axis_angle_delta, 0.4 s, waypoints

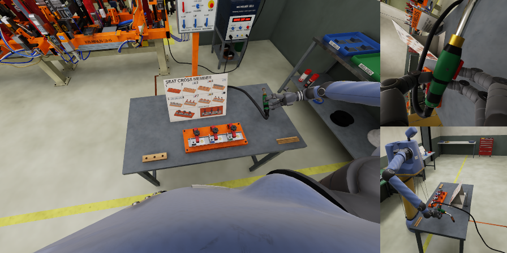R 679 -611 120, 21 86 -46, 9 -48 -87, 37, tips 0 -33 160, 15 36 162, -15 17 161. Base. Head -8 58. Camera 125 -22 844, 52 -7 -85, -14 -99 -1

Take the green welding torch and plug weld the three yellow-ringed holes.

position: -2.0 0.8 1.7; rotation: 0.98 -0.16 0.08 11.4; gripper: 2.2; thumb: 0.0 1.3 -0.6; index: 0.0 -1.1 -0.2; middle: 0.0 -1.5 -0.9
base: 0.0 0.0 0.0
